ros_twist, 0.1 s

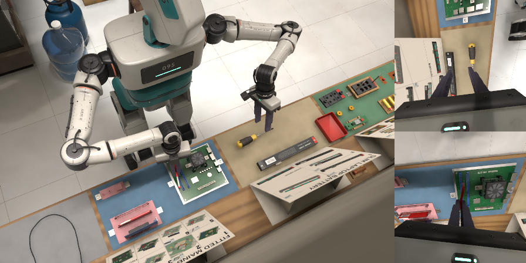R 431 -94 87, 27 1 -96, 24 97 8, 5. L 422 297 179, 34 5 -94, -94 -9 -34, 50. Base. Camera 770 -302 1335, -34 27 -90, 46 89 9

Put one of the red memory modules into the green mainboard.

right_twist: {linear: {x: -0.026, y: 0.100, z: -0.046}, angular: {x: -0.20, y: -0.13, z: 0.66}}
right_gripper: {position: 0.000}
left_twist: {linear: {x: 0.000, y: 0.000, z: 0.000}, angular: {x: 0.00, y: 0.00, z: 0.00}}
left_gripper: {position: 0.050}
cmd_vel: {linear: {x: 0.000, y: 0.000}, angular: {z: 0.00}}
